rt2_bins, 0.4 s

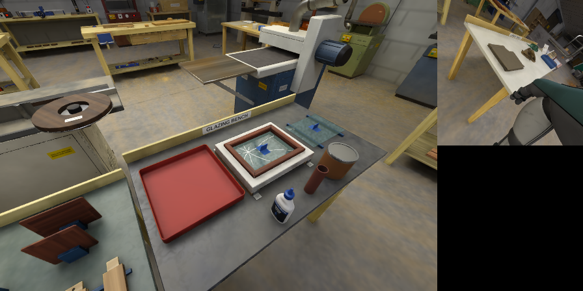R 266 -460 202, 1 0 -100, 37 -93 0, 96, tips 15 -12 123, 21 106 124, 4 106 125. Base. Head 59 43. Camera -17 244 622, 38 62 -68, 85 -52 0

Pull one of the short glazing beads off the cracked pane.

0 128 128 128 128 128 128 0 128 128 128 128 128 128 128 128 128 68 127 137 128 128
